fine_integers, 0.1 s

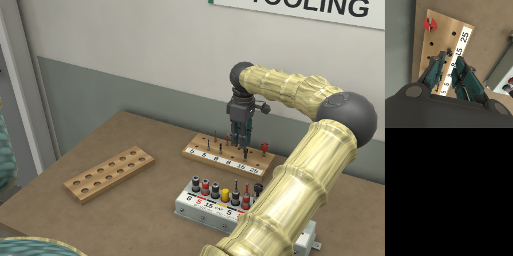R 870 -448 114, -2 0 -100, -85 52 2, 25. Base. Camera -268 -241 942, 83 -3 -56, -5 -100 -2
86962,-44762,11416,15348,-27253,-157,2500,0,0,0

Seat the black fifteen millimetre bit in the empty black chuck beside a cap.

87054,-44849,10532,15374,-27300,-20,2500,8,3,1
